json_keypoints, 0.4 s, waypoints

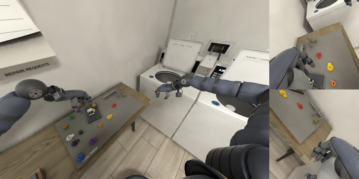R 519 -399 1014, 11 -7 -99, 73 68 3, 39, tips 15 19 125, 21 74 126, 4 74 125, -12 74 122, -28 76 110. L 517 112 1120, -11 -11 -99, -72 69 0, 33, tips 15 -13 125, 15 -78 125, 6 -44 74, -10 -40 66, -21 -39 59. Base. Camera 130 -31 1511, 71 -27 -65, -35 -94 0
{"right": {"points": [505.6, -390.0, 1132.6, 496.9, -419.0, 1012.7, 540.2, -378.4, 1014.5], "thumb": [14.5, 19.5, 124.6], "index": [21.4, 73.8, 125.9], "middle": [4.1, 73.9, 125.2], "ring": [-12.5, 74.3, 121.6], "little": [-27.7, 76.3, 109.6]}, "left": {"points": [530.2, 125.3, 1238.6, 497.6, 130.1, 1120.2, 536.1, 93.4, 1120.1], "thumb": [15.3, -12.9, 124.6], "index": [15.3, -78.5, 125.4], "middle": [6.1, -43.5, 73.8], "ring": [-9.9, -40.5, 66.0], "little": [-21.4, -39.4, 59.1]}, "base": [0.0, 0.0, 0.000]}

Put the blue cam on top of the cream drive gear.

{"right": {"points": [505.6, -389.4, 1132.8, 496.8, -418.6, 1013.0, 540.2, -377.9, 1014.7], "thumb": [14.7, 19.5, 124.9], "index": [21.4, 74.5, 125.9], "middle": [4.2, 74.0, 125.1], "ring": [-12.4, 74.1, 121.6], "little": [-27.7, 76.5, 109.5]}, "left": {"points": [491.4, 160.1, 1162.5, 453.2, 172.8, 1046.7, 470.1, 126.3, 1046.6], "thumb": [15.3, -15.9, 124.6], "index": [15.3, -77.2, 125.5], "middle": [6.1, -43.5, 74.8], "ring": [-9.9, -40.5, 65.6], "little": [-20.6, -39.4, 59.7]}}
